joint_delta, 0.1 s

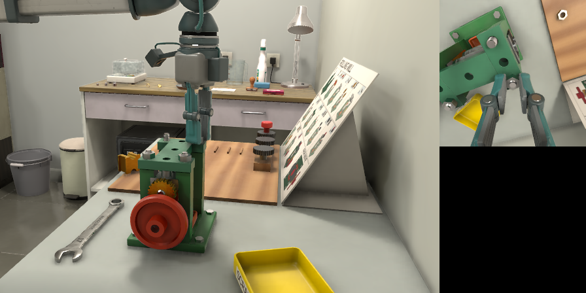R joints -7 94 151 151 0 -93 -151, 806 97 162, 0 0 -100, 37 93 0, 16. Torso joints 653. Base. Camera 931 -569 336, -13 95 -28, 99 14 3

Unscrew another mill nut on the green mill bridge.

R500501500500500499335515 B500500500
